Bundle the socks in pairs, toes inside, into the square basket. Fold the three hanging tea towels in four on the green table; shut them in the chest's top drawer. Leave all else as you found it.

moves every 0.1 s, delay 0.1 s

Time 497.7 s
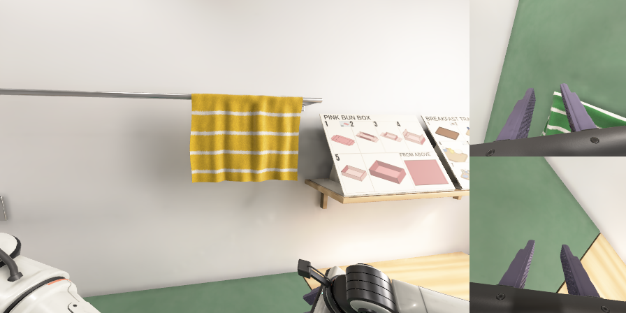C508 R547614353486580559561460569046e620556273 L494613327516575564545552428045e413538297 E500508

R504494503508485495500e510494488 L480493520509513501500
R504494503509485495500 L480493520509513501500
R503494503509485495503 L481493520509513501500
R503495503508485495500 L483493521509513500500
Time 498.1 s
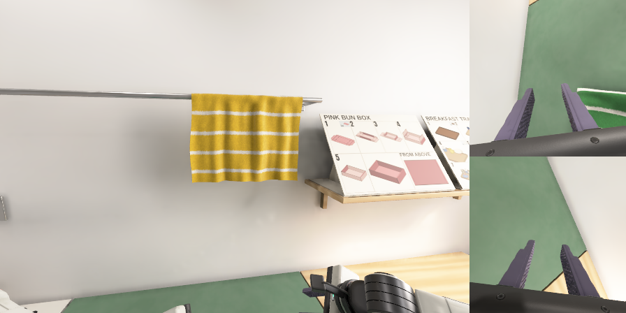C508 R549611354477573565540447574046e624554267 L486610336529566570529563428048e396538288 E500508

R504495503508485494500 L484493520509513500500
R504494503509485494500 L486492519509513501500e472509476
R503493503509485495500 L489491518509513501500e475513477
R502492504508485495500 L493490518510511501500e481514482
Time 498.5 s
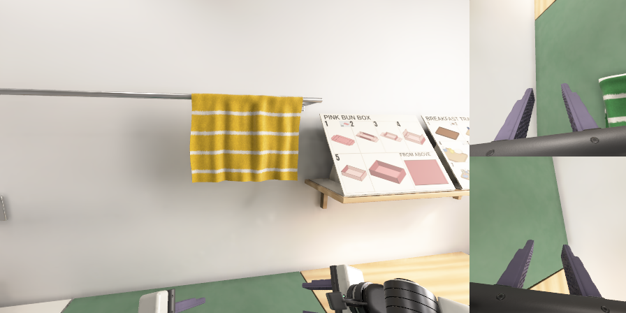C508 R550609356468567567517434573049e628553262 L479606345543556571514573433048e383541278 E500508

R502492504508485495500 L497491515511509501500
R501494503507488496500 L501492511510505501500e488544485
R500496502505491497500 L499493509509501501500e491555483
R500496503504493497500 L498494508508500501500e498555483
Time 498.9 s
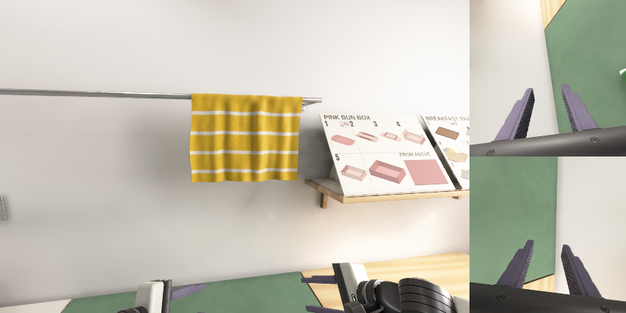C508 R550606357460562567499426567049e630552259 L479602350548546574507582444048e378557271 E500508

R501495503504493497500 L498494508508500501500e502555481
R500495503506495499500 L500493508509500501500e508558479
R499495504508498500500 L499492508510500501500e515560476
R499495504509499501500 L498492509510499501500e521559475
